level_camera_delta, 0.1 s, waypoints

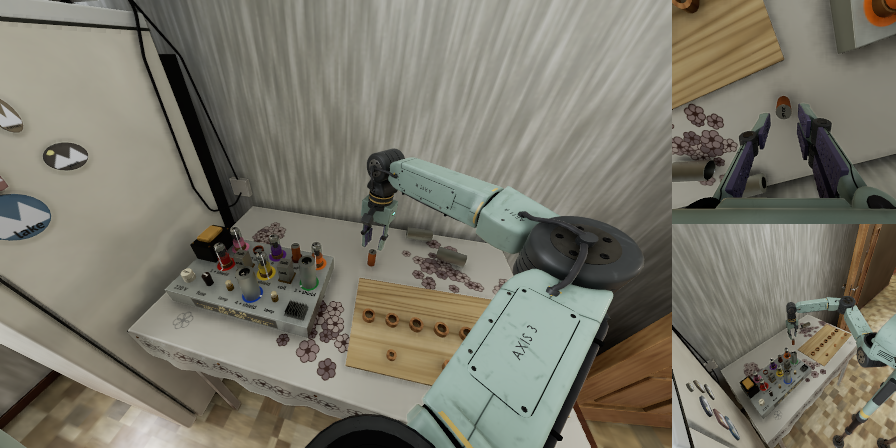R 118 464 509, 0 100 0, -83 0 56, 35. Base. Head 20 38. Camera 566, 0 62 79, 100 0 0

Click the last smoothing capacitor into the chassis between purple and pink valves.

R500507500500500501503 B499501500 E504500
